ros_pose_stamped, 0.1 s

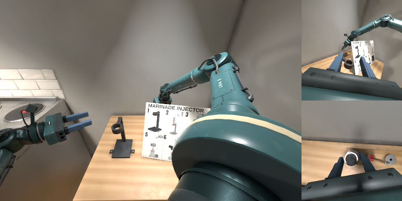R 473 -608 879, 36 -22 -91, -53 -85 0, 51. L 503 -158 1061, -21 -97 -9, -98 21 0, 50. Base. Head -49 32. Camera 88 -68 1354, 56 -64 -52, -75 -66 0
right_pose: {position: {x: 0.4729, y: -0.6078, z: 0.8790}, orientation: {x: 0.939, y: -0.269, z: 0.206, w: 0.059}}
right_gripper: {position: 0.0507}
left_pose: {position: {x: 0.5029, y: -0.1580, z: 1.0607}, orientation: {x: 0.462, y: -0.574, z: 0.425, w: 0.526}}
left_gripper: {position: 0.0505}
base: {forward: 0.0000, left: 0.0000, turn_left: 0.000}
head: {pan: -0.855, tilt: 0.552}

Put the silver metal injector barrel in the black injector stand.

right_pose: {position: {x: 0.4715, y: -0.6076, z: 0.8790}, orientation: {x: 0.939, y: -0.269, z: 0.206, w: 0.059}}
right_gripper: {position: 0.0107}
left_pose: {position: {x: 0.5028, y: -0.1580, z: 1.0608}, orientation: {x: 0.462, y: -0.573, z: 0.425, w: 0.527}}
